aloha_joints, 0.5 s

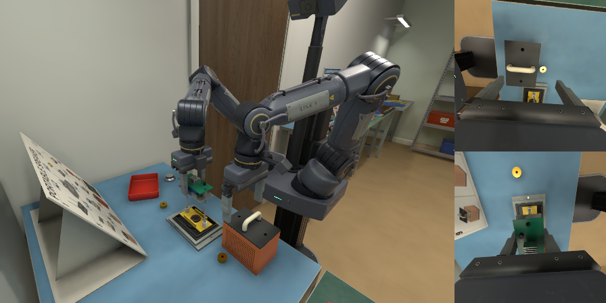R joints -5 48 34 73 -42 81 -45, 531 -44 144, 0 0 -100, -100 0 0, 48. L joints -12 32 7 83 -24 73 -64, 506 133 164, 0 0 -100, 100 -1 0, 110. Torso joints 446. Base. Camera 859 395 499, -67 -63 -40, -70 71 6
[-0.211, 0.561, 0.114, 1.447, -0.417, 1.275, -1.117, 1.00, -0.084, 0.830, 0.592, 1.275, -0.734, 1.406, -0.789, 0.44, 0.446, 0.000, 0.000, 0.000]

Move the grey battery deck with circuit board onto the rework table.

[-0.211, 0.561, 0.114, 1.447, -0.417, 1.275, -1.117, 1.00, -0.012, 0.872, 0.564, 1.001, -0.740, 1.541, -1.041, 0.39, 0.446, 0.000, 0.000, 0.000]
